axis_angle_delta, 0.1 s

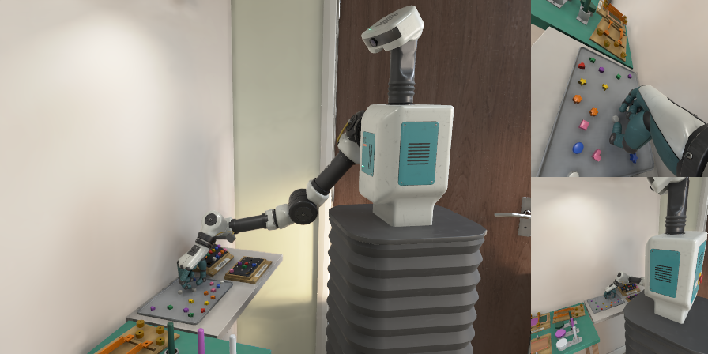R 550 -245 834, 3 3 -100, 74 67 4, 12, tips 17 28 107, 18 66 108, 6 43 74, -10 40 66, -21 39 59. Base. Camera 457 1011 1445, -11 -97 -19, -99 12 0

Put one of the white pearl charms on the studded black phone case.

position: 0.0 0.1 -0.6; gripper: 1.2; index: 0.0 0.0 0.0; middle: 0.0 0.0 0.0; ring: 0.0 0.0 0.0; little: 0.0 0.0 0.0
